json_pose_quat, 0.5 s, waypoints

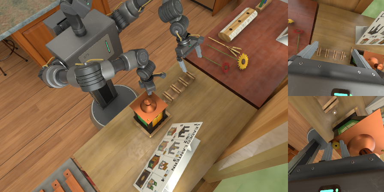R 464 51 198, 0 0 -100, 90 -44 0, 25. L 590 261 344, 47 0 -88, -6 -100 -3, 110. Base. Camera 854 -311 1142, -36 30 -88, 75 66 -8
{"right": {"position": [0.464, 0.051, 0.198], "rotation": [0.001, 0.850, 0.527, -0.002], "gripper": 0.025}, "left": {"position": [0.590, 0.261, 0.344], "rotation": [0.008, -0.969, 0.035, -0.243], "gripper": 0.110}, "base": [0.000, 0.000, 0.000]}

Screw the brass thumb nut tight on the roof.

{"right": {"position": [0.463, 0.051, 0.197], "rotation": [0.001, 1.000, -0.030, 0.001], "gripper": 0.000}, "left": {"position": [0.589, 0.261, 0.345]}, "base": [0.000, 0.000, -0.001]}
